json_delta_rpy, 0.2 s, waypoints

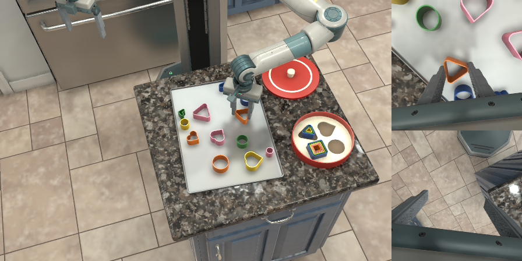R 469 -229 235, 0 0 -100, 0 100 0, 128. L 523 391 35, 0 0 -100, -3 -100 0, 50. Base. Camera 1483 633 1481, -49 -22 -84, -33 94 -6

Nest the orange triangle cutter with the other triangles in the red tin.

{"right": {"position": {"x": 0.0, "y": -0.2, "z": 0.0}, "rotation": {"roll": 0.0, "pitch": -0.1, "yaw": 0.0}}, "left": {"position": {"x": 0.2, "y": 1.0, "z": 35.8}, "rotation": {"roll": 0.0, "pitch": -0.1, "yaw": 0.0}, "grip": 0.34}}
